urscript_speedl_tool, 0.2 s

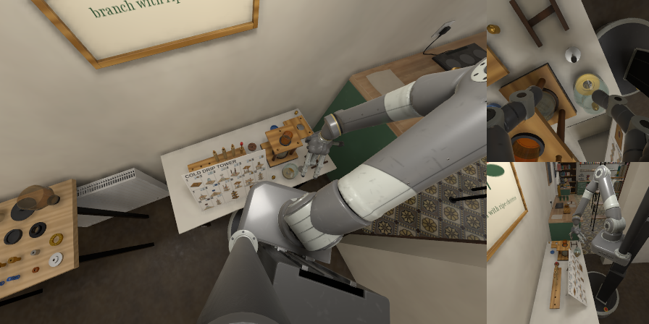R 350 795 355, 0 100 0, -18 0 -98, 68, tips 0 -47 176, 30 124 157, 0 44 178, -30 125 157. Base. Head 17 69. Camera 997, 0 93 36, 100 0 0

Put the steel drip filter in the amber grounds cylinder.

speedl(in_tool([0.077, 0.048, 0.216, 0.00, 0.01, -0.38]), a=5)
rq_move(141)
set_thumb([0.000, 0.000, 0.000])
set_index([0.000, 0.000, 0.000])
set_middle([0.000, 0.000, 0.000])
set_ring([0.000, 0.000, 0.000])
set_base([0.000, 0.000, 0.00])
set_head([0.00, 0.00])
